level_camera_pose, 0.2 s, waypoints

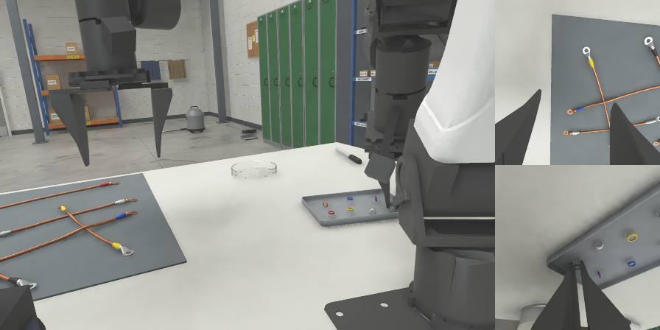R 185 175 438, 12 93 33, -93 -1 36, 7. L -147 78 388, 1 100 -1, -96 1 -29, 75. Camera 1042, -1 26 97, 100 6 0
R546544359512593533407499536007 L463520347501600499404501471075

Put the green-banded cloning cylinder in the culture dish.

R546541360512593534406499535005
